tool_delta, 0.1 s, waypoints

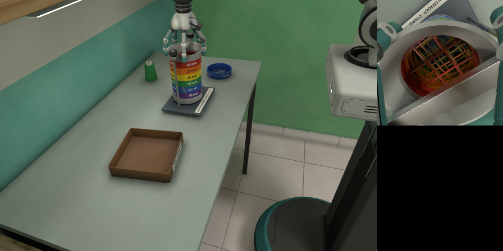R -38 423 1042, -2 100 1, -94 -2 35, 137, tips 0 -76 148, 89 -29 145, 45 63 147, -44 61 147, -89 -29 145. Camera 671, -4 61 79, 100 6 0

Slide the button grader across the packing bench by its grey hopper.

R498481489499500500485t500526501i501500500m483476502r516477501l499500499
